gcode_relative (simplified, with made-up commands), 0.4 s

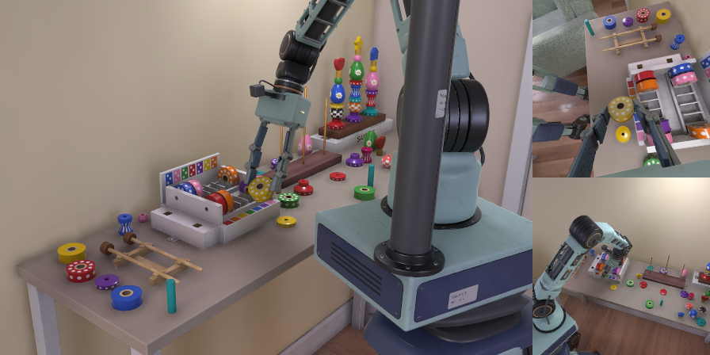R 450 65 123, -19 39 -90, 89 45 1, 52. Base. Camera -613 630 591, 82 -44 -36, -47 -88 1

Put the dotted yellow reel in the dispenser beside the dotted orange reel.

G91 G1 X37.1 Y7.7 Z14.7 A-13.0 B-8.7 C-1.6 S46.5
